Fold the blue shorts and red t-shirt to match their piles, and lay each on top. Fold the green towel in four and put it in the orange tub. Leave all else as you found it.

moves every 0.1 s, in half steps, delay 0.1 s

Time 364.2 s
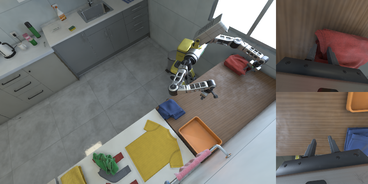C559 R610794393500600500428500431040e539750393 L749825481486597521446474580034e711761524

L500500500500500500495
L499500501
L497500503500500500495
L499498504
L499498504500500500493
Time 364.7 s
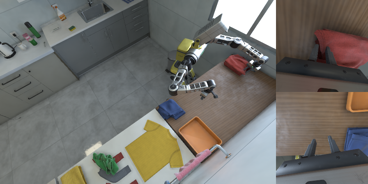C559 R610794393500600500428500431040e539750393 L749825482486597521446474580024e711761525

L499498504
L497500503500500500496
L497500503
L496498504500500500496
L497498506
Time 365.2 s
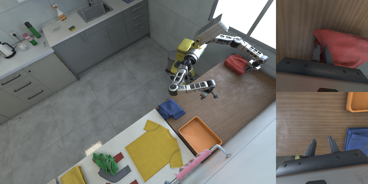C559 R610794393500600500428500431040e539750393 L748824483486597521446475580013e712761527

L499498504500500500497
L497500503
L497500503
L497500506
L497498506
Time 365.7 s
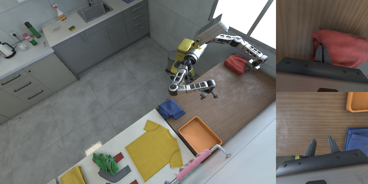C559 R610794393500600500428500431040e539750393 L748824484486597521446475580003e712761529

hold
hold
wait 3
L499492501e501488507
L499480504497500500500
L497472506496500499500
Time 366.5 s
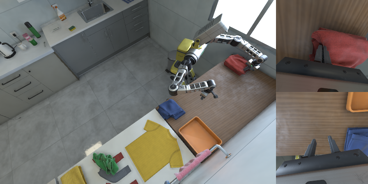C559 R610794393500600500428500431040e539751393 L747823484486597521446475580003e713760531

L496468507496500499500
L497466508497500497500
L496464510496500496500
L493460513494500497500
L493454518494500497500
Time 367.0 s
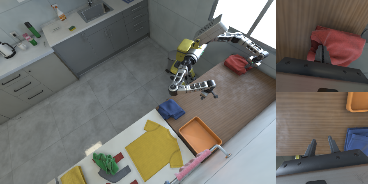C559 R610794393500600500428500431040e539751393 L746815486488598518446479581003e715755538

L490450521493500496500
L487446524492500494500
L487446527492500494500
L487450527493500496500
L489458523494500497500e497480537
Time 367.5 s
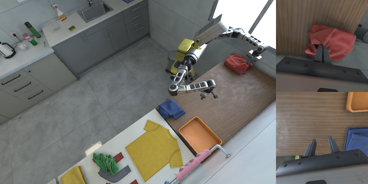C559 R610794393500600500428500431040e539751393 L744802492493599511445487582003e715750551

L492468517496500499500e496482530
L494484508
L499496501
hold
hold
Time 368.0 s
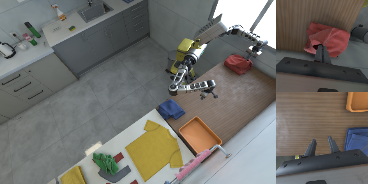C559 R610794393500600500428500431040e539750393 L741794496495600507445491583003e715747557

hold
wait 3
L494482508496500496500
L487464518492500494500
L483450525490500493500
L480444528487500493500
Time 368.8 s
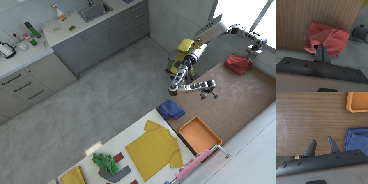C559 R610794393500600500428500431040e539750393 L740790498497600504445495583003e714746561

L480438528486500492500
L482436530486500492500
L484434524487500490500
L487434518487500490500
L490434513487500490500
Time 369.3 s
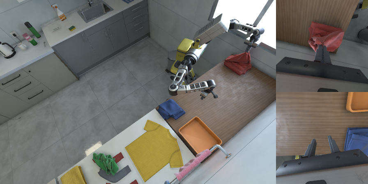C559 R610794393500600500428500431040e539750393 L735774505506599492445510583003e710742574

L492434508487504490500e489482520
L493430504486508489500e489478517
L493426501486510489500
L492426500486510489500
L493428499487512487500
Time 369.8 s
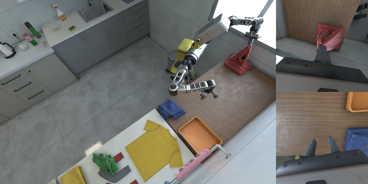C559 R610794393500600500428500431040e539750393 L733755507515596479451526583003e707738579

L494432500489512486500
L494440500490510487500
L494452500492508492500
L496464499493506493500
L499478499496504496500
